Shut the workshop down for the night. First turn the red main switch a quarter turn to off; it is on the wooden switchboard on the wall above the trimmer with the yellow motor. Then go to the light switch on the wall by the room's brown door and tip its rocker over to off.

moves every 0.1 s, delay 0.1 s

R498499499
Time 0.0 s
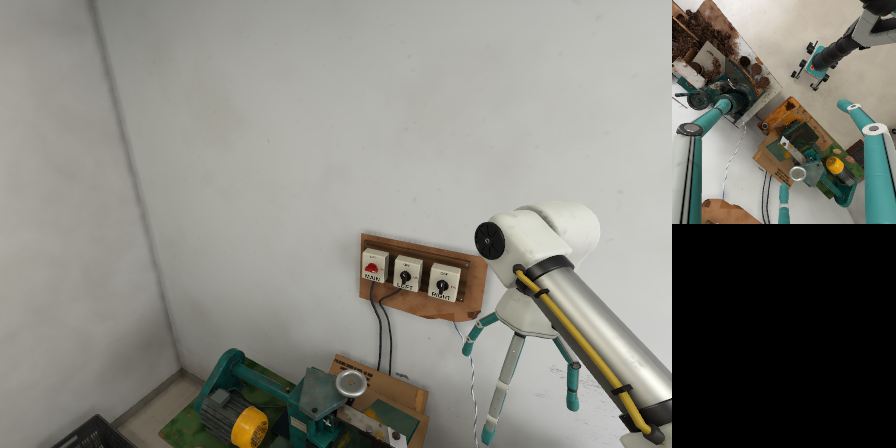C521 R570611340500600500403500522175t500404700i583548700m417548700e572583260

B502502506
B509509520
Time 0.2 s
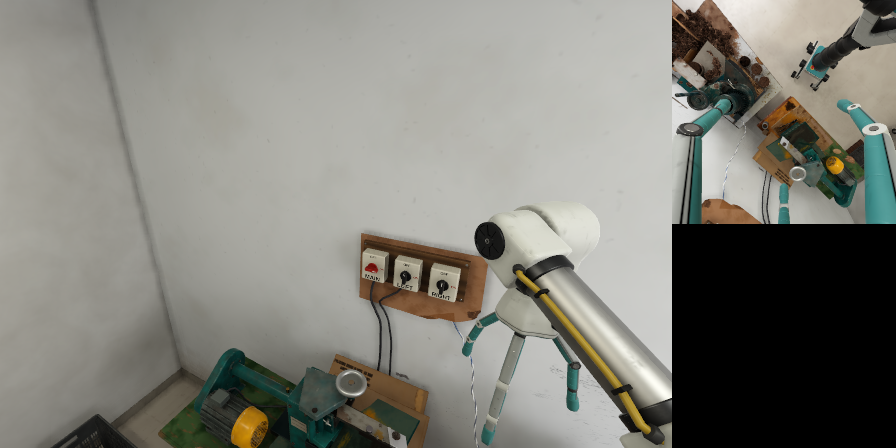C521 R570611340500600500403500522175t500404700i583548700m417548700e572583260

B517517538
B523525552
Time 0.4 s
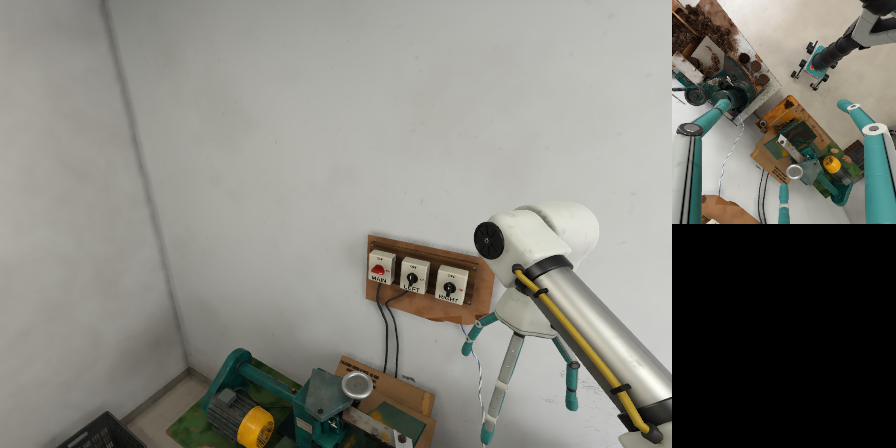C521 R569611341499600501403499522175t500404700i583548700m417548700e570583260

B525529560
B526529561
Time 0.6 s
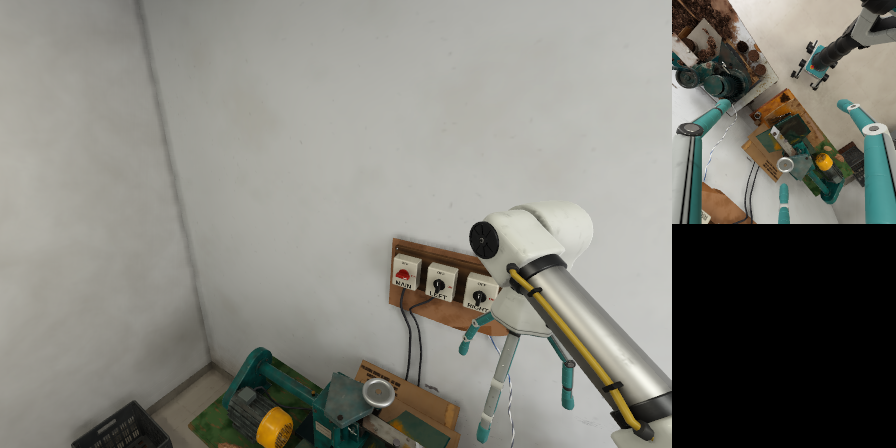C521 R568612341499600500403499522175t500404700i583548700m417548700e568583258

B523524554
B517517540
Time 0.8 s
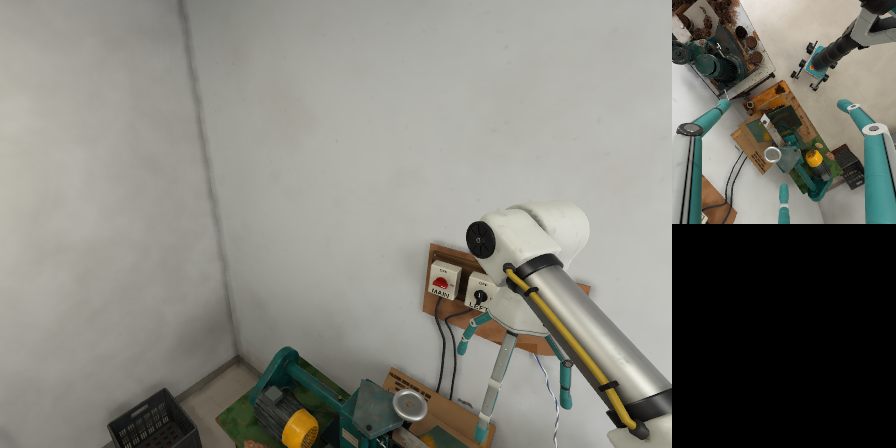C521 R568612340500600500402500522175t500404700i583548700m417548700e571583257

B509508521
hold
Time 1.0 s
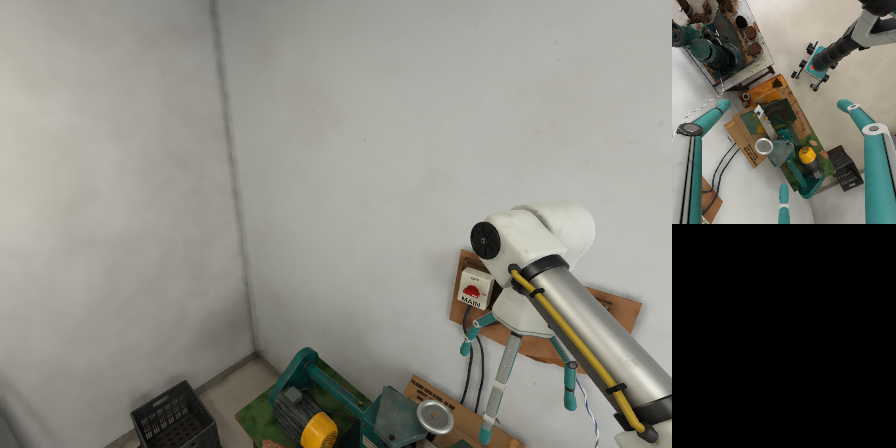C521 R570611339501600499402501522175t500404700i583548700m417548700e574583257

hold
hold
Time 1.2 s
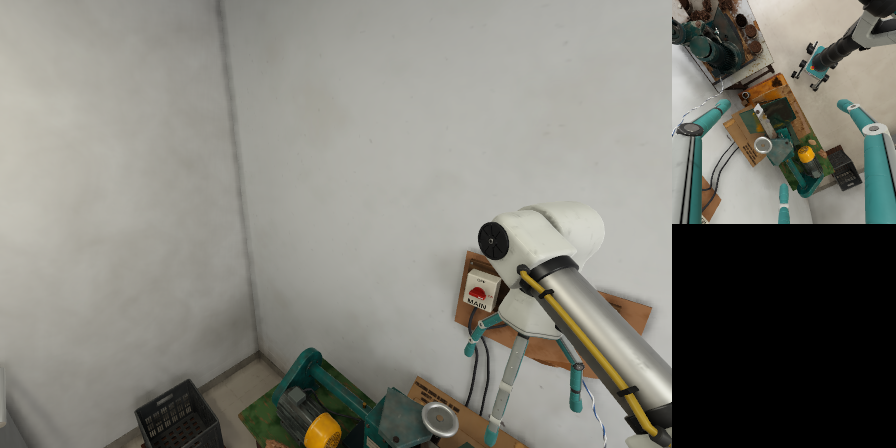C521 R572611339500600500403500522175t500404700i583548700m417548700e575583258

hold
hold
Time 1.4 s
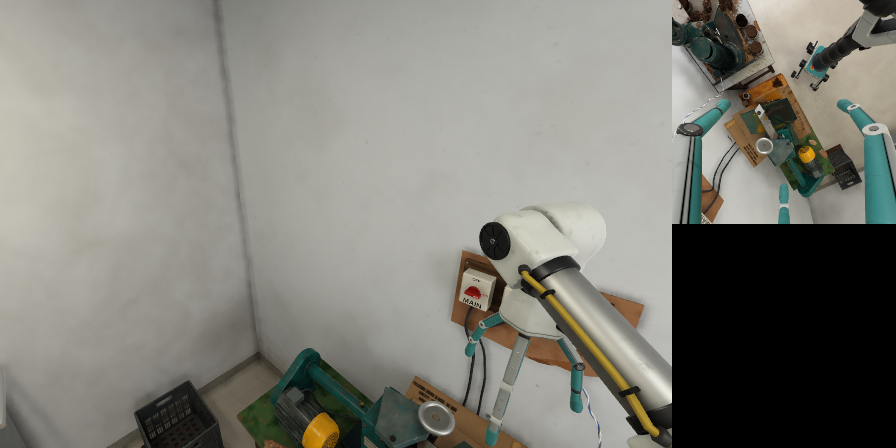C521 R571612340499600500403499522175t500404700i583548700m417548700e572583259

hold
hold
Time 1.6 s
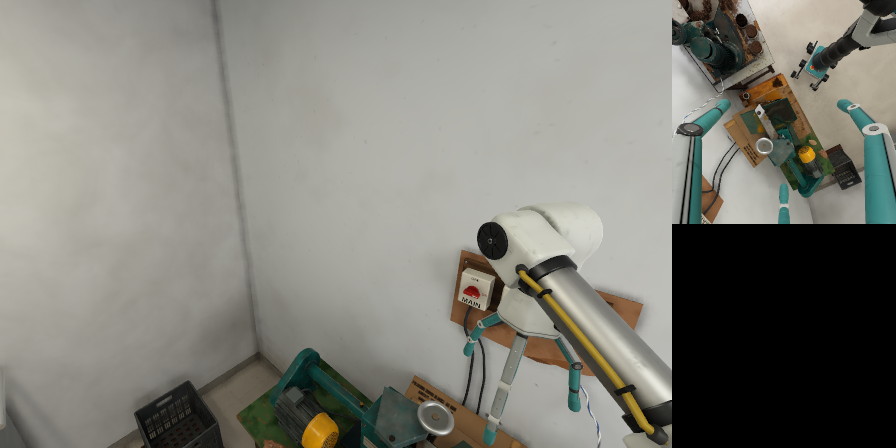C521 R570612340499600500403499522175t500404700i583548700m417548700e571583259

hold
hold
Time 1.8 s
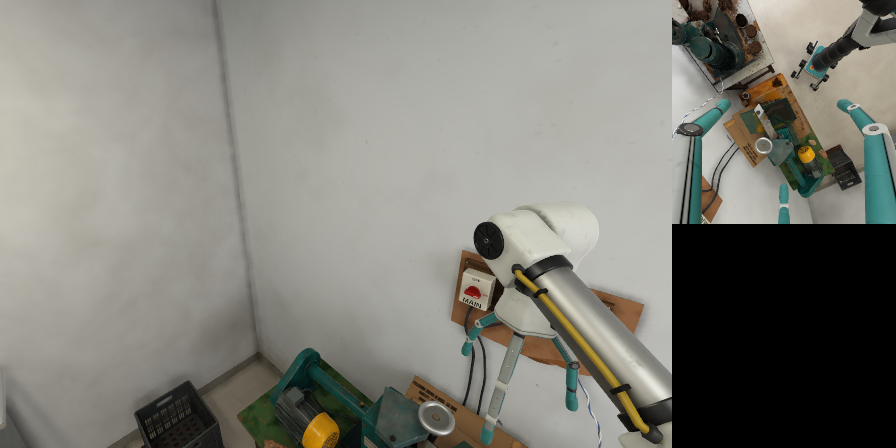C521 R570611340500600500402500522175t500404700i583548700m417548700e571583260

hold
hold
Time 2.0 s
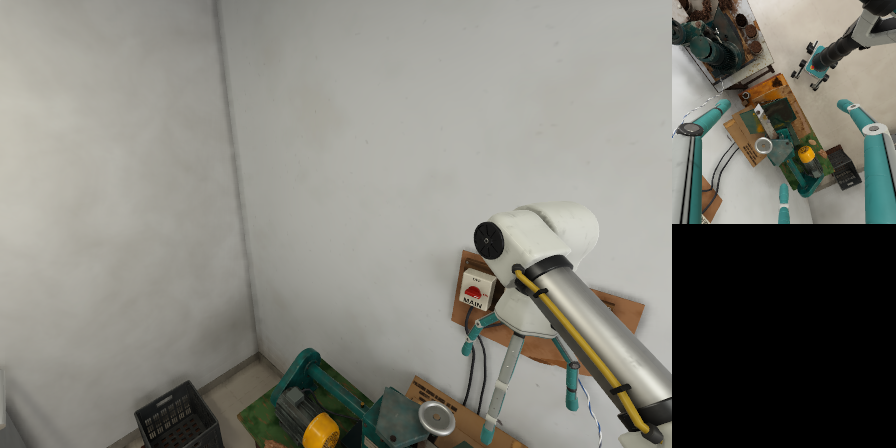C521 R570611340500600500402500522175t500404700i583548700m417548700e572583260

hold
R499500501503503501500t500504500i497498500m503498500e510501497
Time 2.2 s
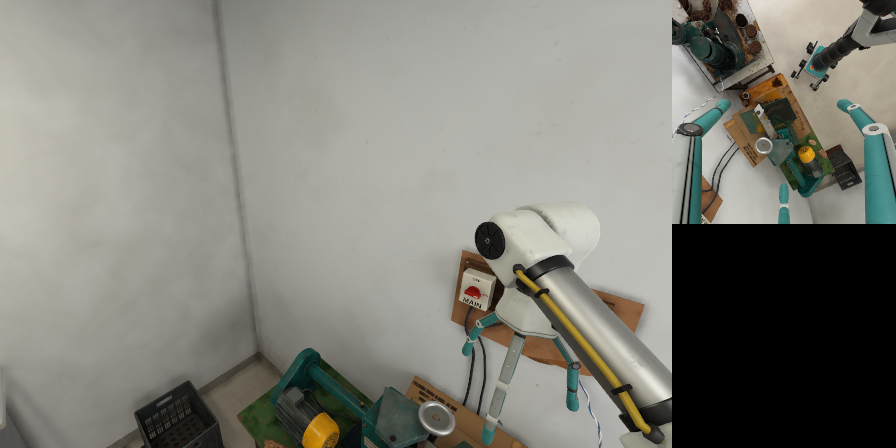C521 R570612340500600500402500522175t500404700i583548700m417548700e572583260

R499501503506506502500t500509500i492495500m508495500e518502491
R501502506511510503500t500512500i490494500m510494500e527502484
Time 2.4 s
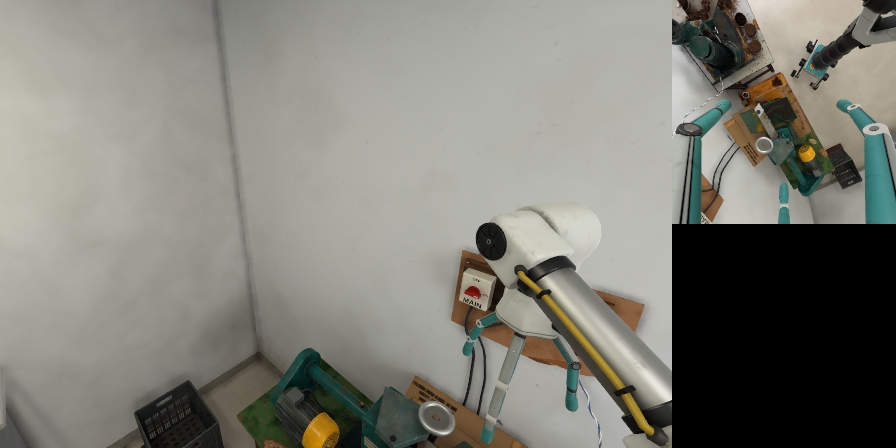C521 R570612341499600502403499524174t500406700i581547700m419547700e572583259

R502503509514512504500t500511500i490495500m510495500e532503479
R502505513516514505500t500511500i490495500m510495500e535504477
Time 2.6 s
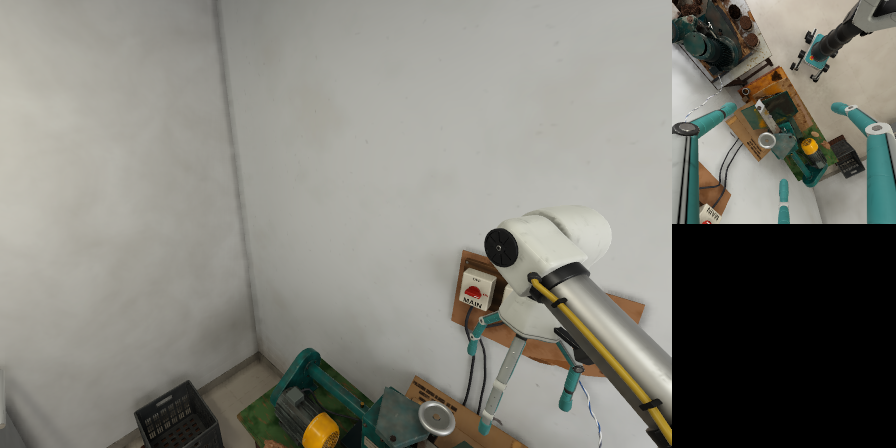C521 R571612342498600508405495529157t500415700i574542700m426542700e576583257

R502506516517515505500t500511500i490495500m510495500e535506477
R501507518518515505500t500511500i491494500m509494500e535508478
